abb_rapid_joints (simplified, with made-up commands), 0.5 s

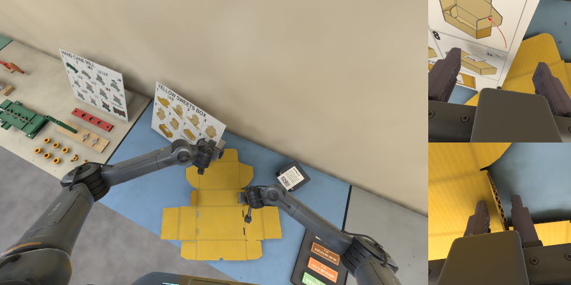R joints 14 35 -63 93 -49 -51 105, 281 -141 26, 4 8 -100, 7 -99 -8, 30. L joints 39 28 -75 96 -32 -60 84, 495 42 174, 52 -12 -84, -38 -92 -11, 94. Torso joints 717. Base. Camera 216 6 944, 36 4 -93, 10 -99 0
T_ROB_R: MoveAbsJ [14.2,34.9,-62.8,93.5,-48.7,-51.3,105.2], v10, fine, tool0;
T_ROB_R: g_MoveTo 30.3;
T_ROB_L: MoveAbsJ [39.2,27.7,-74.8,95.5,-32.4,-59.6,84.1], v10, fine, tool0;
T_ROB_L: g_MoveTo 93.9;
Set_torso [717.2];
Set_base [0.0,0.0,0.0];

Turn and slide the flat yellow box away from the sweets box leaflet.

T_ROB_R: MoveAbsJ [15.3,34.0,-61.8,92.0,-50.2,-50.9,105.3], v30, fine, tool0;
T_ROB_L: MoveAbsJ [40.8,30.1,-90.0,99.5,-11.5,-55.3,77.7], v150, fine, tool0;
T_ROB_L: g_MoveTo 53.9;
